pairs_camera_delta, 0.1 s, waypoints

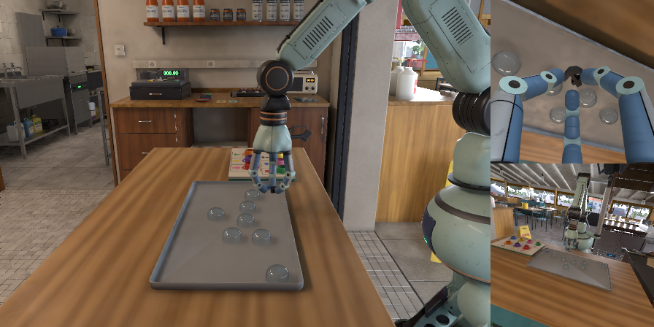R 62 53 889, -1 96 29, -12 29 -95, 21, tips 0 -19 147, 16 10 146, -16 9 146. Base. Camera 389, -1 -96 -30

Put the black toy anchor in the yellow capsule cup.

position x=+8 y=-19 z=+53 rotation rx=+0.1 ry=+23.3 rz=+6.8 grip=-1 thumb thumb_x=+0 thumb_y=+2 thumb_z=+0 index index_x=+0 index_y=+0 index_z=+0 middle middle_x=+0 middle_y=+0 middle_z=+0 | base forward=+0 left=+0 turn_left=+0.0
